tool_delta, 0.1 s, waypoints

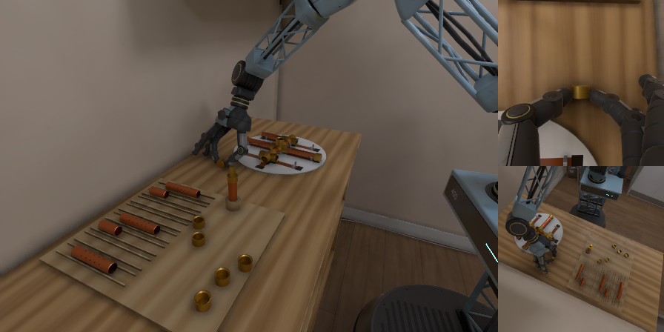R -83 411 826, -29 90 -32, -85 -9 53, 26, tips 0 -26 175, 30 94 177, 0 23 178, -30 94 176. Base. Camera 437, 0 47 88, 100 -1 0

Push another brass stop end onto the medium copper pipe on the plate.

R499500502500501500501t500498500i500499500m500498499r500499500 B501500500
